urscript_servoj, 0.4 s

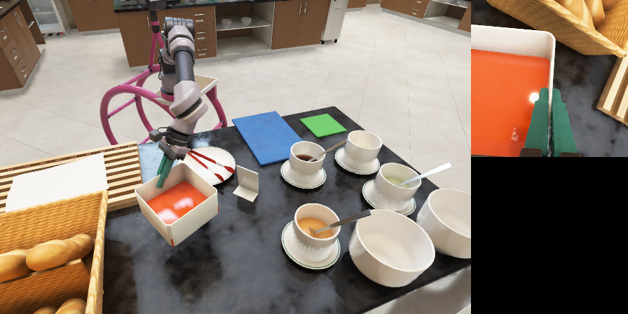R joints 45 53 -11 56 -43 66 -127, 657 -793 226, -21 -52 -83, -94 34 2, 3. Camera 1103 -1203 801, -33 69 -65, 90 43 0
servoj([0.7810, 0.9314, -0.1869, 0.9803, -0.7565, 1.1586, -2.2130])
rq_move(246)

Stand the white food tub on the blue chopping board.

servoj([0.7101, 0.6482, -0.1734, 1.4612, -0.7724, 0.8566, -2.0733])
rq_move(255)
